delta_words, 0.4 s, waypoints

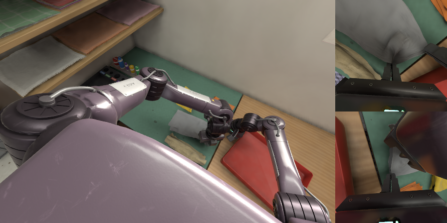R 300 721 294, -27 94 20, -73 -33 59, 2. L 213 723 229, 4 100 -2, 99 -3 11, 3. Base. Head 35 59. Camera 761, 0 86 51, 100 0 0

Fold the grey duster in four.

R right 8 up 22 cw 1 close 2 L up 20 near 4 tipnear 1 ccw 1 close 2 B500500500
